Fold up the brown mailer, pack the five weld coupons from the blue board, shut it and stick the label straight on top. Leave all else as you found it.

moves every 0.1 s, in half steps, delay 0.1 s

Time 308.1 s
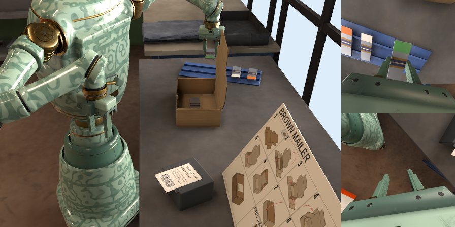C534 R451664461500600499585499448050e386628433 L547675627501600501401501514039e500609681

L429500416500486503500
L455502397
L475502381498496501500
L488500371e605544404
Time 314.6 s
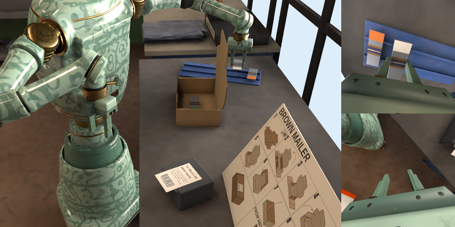C534 R451664461500600499585499448050e386628433 L582688628500600500402500522039e521620664

L437422495500494500500
L397464491501488502500
L375488488501486502500
L368496486500486503500
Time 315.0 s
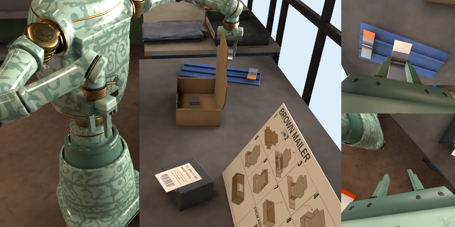C534 R451664461500600499585499448050e386628433 L567675627501600501401501515039e513614672

L371498478498488504500
L384498468500488503500
L401498451500490503500
L419500432500492503500
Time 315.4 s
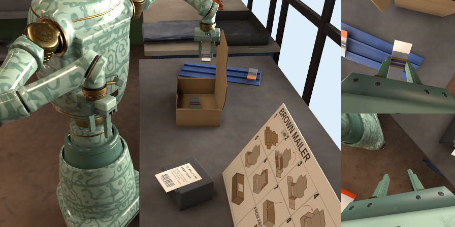C534 R451664461500600499585499448050e386628433 L539675619501600500400501506039e502609680

L442502413
L461502395498496501500
L478500381498498501500e594544416
L488502371e601540392
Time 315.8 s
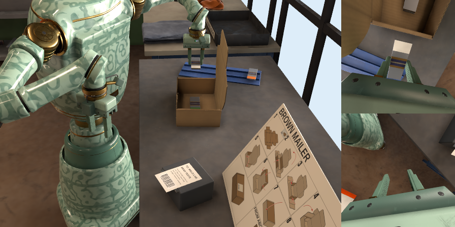C534 R451664461500600498585499448050e386628433 L531675598500600500400500503039e517617668

L494500369
L495504370
L494516379
L494536394
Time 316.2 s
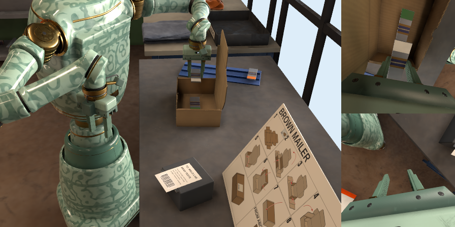C534 R451664461500600499585499448050e387628433 L530677573500600501400500503039e532622648

L496564419
L496582441
L498578468
L498560488499500498511
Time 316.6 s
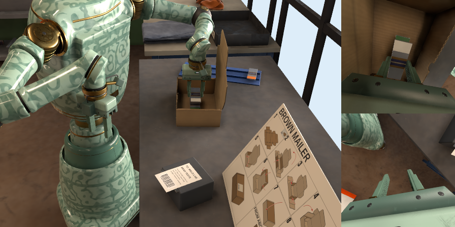C534 R451664461500600499585499448050e387628433 L529692556500600501400500503039e536633628

L498534501
hold
hold
L501490502
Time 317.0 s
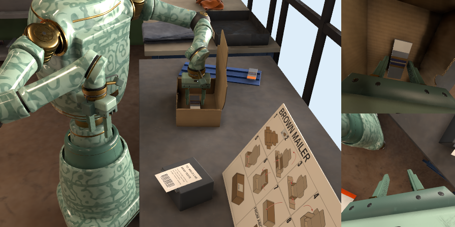C534 R451664461500600499585499448050e386628433 L529697556501600500400501503050e535636627

L501448507
L501404517
L500400541
L501426568
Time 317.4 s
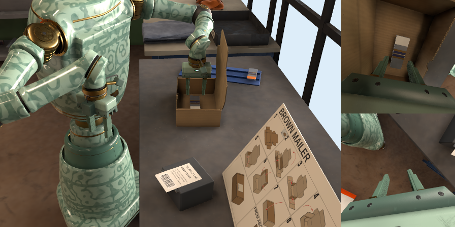C534 R451664461500600499585499448050e386628433 L530684559501600500400501503050e537630629

L503458598
L503484618
L504496628
L504496631
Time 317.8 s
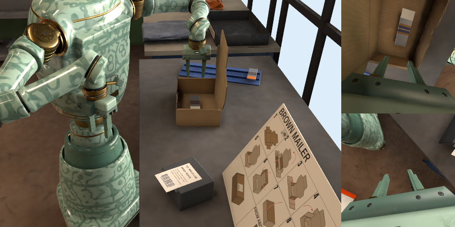C534 R451664461500600499585499448050e386628433 L530676580501600499400501503050e531622649

L505496627
L510496623
L522496613501502502500
L537496596501504502500
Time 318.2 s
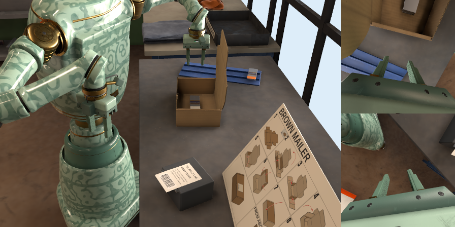C534 R451664461501600499585499448050e386628433 L533675609500600500400500503050e508612676

L556498573500506500500
L575498555502508499500
L596500535502510499500
L610500518502512499500
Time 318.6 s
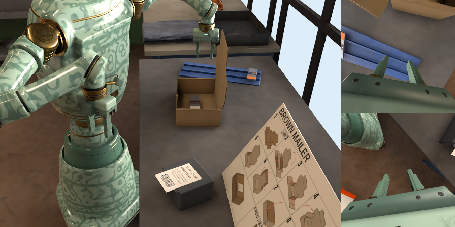C534 R451664461501600499585499448050e386628433 L548675622500600500400500509050e504611678

L620500505502512499500
L627500500500514497500
L631500499500514497500
L630500498500514497500e570522425
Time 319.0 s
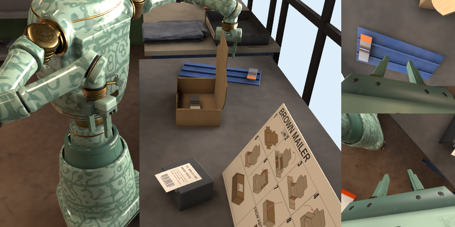C534 R451664461501600499585499448050e386628433 L574675623499600500402499519050e518617668

L631500496500514497500
L624506497502512496500
L587542496502508496500
L549570496502506496500
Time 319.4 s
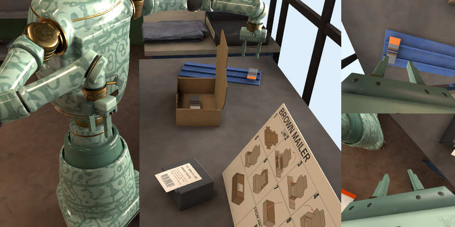C534 R451664461500600499585499448050e386628433 L598678623499600499404499527050e531621649

L520554499
hold
L502502499
hold
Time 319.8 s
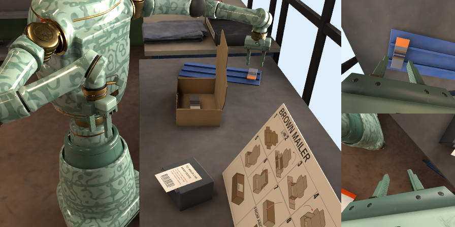C534 R451664461500600499585499448050e386628433 L601685623500600500404500529050e532624645

hold
L494532499
L492562499
L494564499
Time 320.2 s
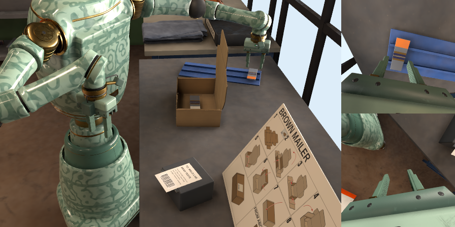C534 R451664461500600499585499448050e386627433 L600690623500600500404500529050e532625645

L499544498
L498520501
L498506501
hold
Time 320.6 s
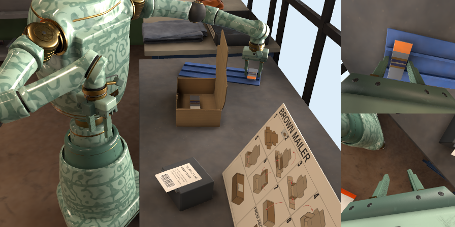C534 R451664461500600499585499448050e386628433 L600698623501600500404500529050e532630643

L500498500500500500460
L500498500500500500460
L500498500500500500460
L500498500500500500490
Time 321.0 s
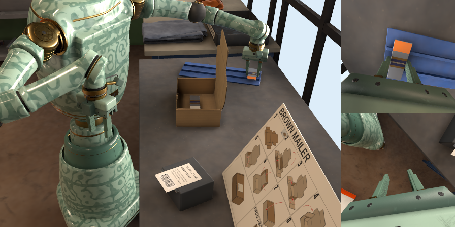C534 R451664461500600499585499448050e386628433 L600698623501600500404500529039e532630643

L500496500498500501490
L500480500500500500490
L499462498500500500500
L498452501
L498454501
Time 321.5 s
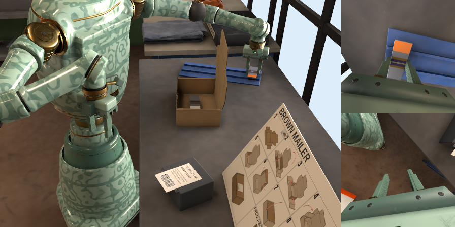C534 R451664461500600499585499448050e386628433 L600695623500600500404500529039e532628644

L498470501
hold
hold
hold
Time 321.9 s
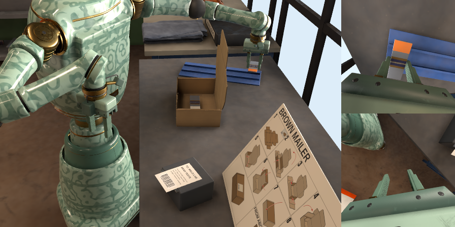C534 R451664461500600499585499448050e386628433 L600689623500600500404500529039e532626646

L492450499500498500500
L476408499e489458537
L437422502500494500500
L394464503501488502500
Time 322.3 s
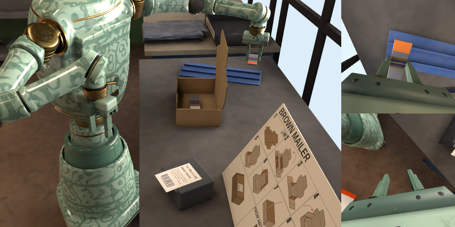C534 R451664461500600499585499448050e386628433 L594676623501600500404501526039e528620654

L370490502500486503500
L361496500498486504500
L358496500498486504500
L361496500500486503500
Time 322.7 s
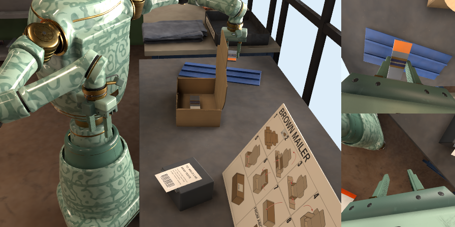C534 R451664461500600499585499448050e386628433 L567675623502600500401502516039e513614672

L366498493500486503500
L375500486498486504500
L392500469498488504500
L409500448500490503500
